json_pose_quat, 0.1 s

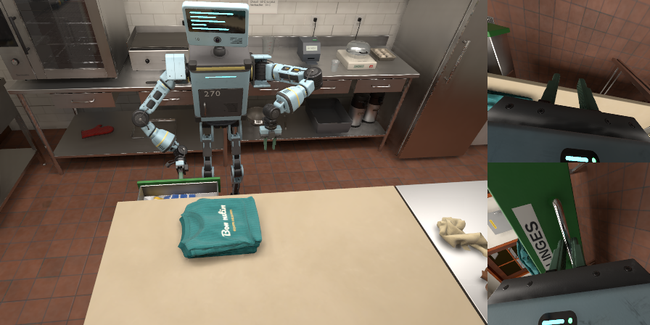R 410 -266 716, 91 2 -41, -41 1 -91, 12. L 444 241 985, 15 1 -99, 1 100 1, 34. Base. Camera 1687 -76 2004, -74 11 -67, 12 99 3
{"right": {"position": [0.410, -0.266, 0.716], "rotation": [0.390, -0.595, 0.593, -0.377], "gripper": 0.012}, "left": {"position": [0.444, 0.241, 0.985], "rotation": [0.077, 0.006, 0.997, 0.004], "gripper": 0.034}, "base": [0.000, 0.000, 0.000]}

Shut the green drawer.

{"right": {"position": [0.442, -0.266, 0.719], "rotation": [0.395, -0.589, 0.593, -0.380], "gripper": 0.000}, "left": {"position": [0.445, 0.241, 0.984], "rotation": [0.076, 0.006, 0.997, 0.004]}}
